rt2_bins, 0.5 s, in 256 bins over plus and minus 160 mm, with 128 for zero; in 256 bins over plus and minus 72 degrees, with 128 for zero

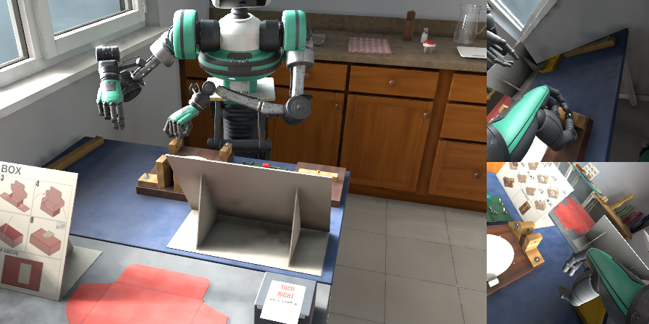R 470 -379 966, 0 0 -100, 98 21 0, 27, tips 15 26 124, 24 68 125, 6 68 125, -10 40 66, -22 39 59. L 272 -229 822, 6 -12 -99, -50 86 -14, 7, tips 18 -31 107, 18 -62 108, 7 -44 65, -10 -42 58, -22 -41 52. Base. Camera 1833 27 1542, -89 -1 -46, -1 100 0

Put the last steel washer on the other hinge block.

0 128 128 128 128 128 128 183 128 128 128 128 128 128 128 128 128 128 128 128 128 128 128 128 128 124 139 133 128 255 128 128 128 128 128 128 128 128 128 128 128 128 128 128 128 128 128 128
